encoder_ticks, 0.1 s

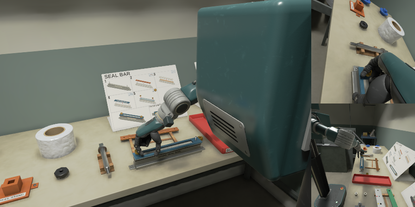R joints 75 21 -109 104 46 -38 40, 429 134 70, -1 2 -100, 44 90 1, 24, tips 15 17 124, 16 69 124, 6 43 74, -10 40 66, -21 39 59. Torso joints 766. Camera -213 289 526, 89 -27 -37, -31 -95 -5
2905,2283,806,3228,2570,1618,2507,24,15,17,124,16,69,124,6,43,74,-10,40,66,-21,39,59,766

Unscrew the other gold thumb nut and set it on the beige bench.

2912,2291,803,3221,2583,1627,2495,25,15,17,124,15,70,124,6,43,73,-10,40,65,-21,39,59,766
